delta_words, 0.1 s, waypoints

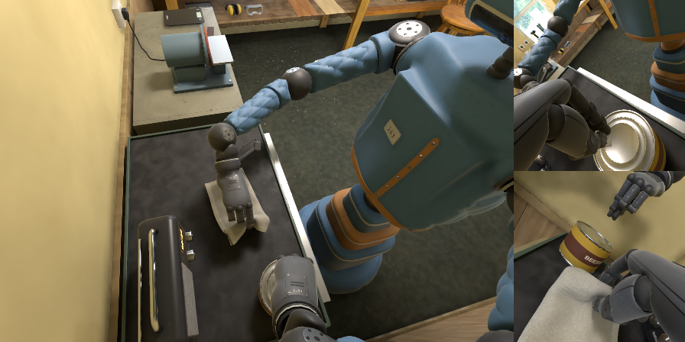R -9 617 242, 8 93 -34, 24 -36 -90, 0, tips 17 50 121, 26 69 124, 6 45 63, -14 43 56. L 92 513 66, 0 100 0, -10 0 -100, 0, tips 13 -42 122, 24 -50 125, 6 -44 69, -13 -41 61. Camera 670, 4 84 54, 100 -4 0

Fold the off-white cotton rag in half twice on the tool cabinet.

R away 2 tipaway 0t502511495i499485496m500500500r500500500 L up 1 away 1 open 1t502498499i500501500m500500501r500500501
